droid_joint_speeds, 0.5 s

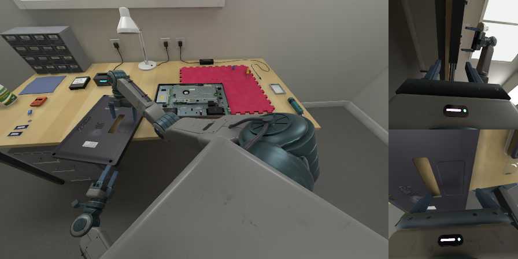R joints 54 2 51 23 -114 61, 735 -197 831, -17 34 -93, -83 -56 -5, 110. L joints -3 -9 96 79 -55 3, 550 10 763, 58 -81 0, 0 0 100, 61. Torso joints 674. Camera 104 -58 1378, 41 -47 -78, -76 -66 0

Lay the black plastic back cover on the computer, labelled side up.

[-0.01, 0.00, -0.04, -0.01, 0.05, -0.02, 0.00, 0.02, -0.02, -0.02, -0.02, -0.02, 0.01, 0.45, -0.002]
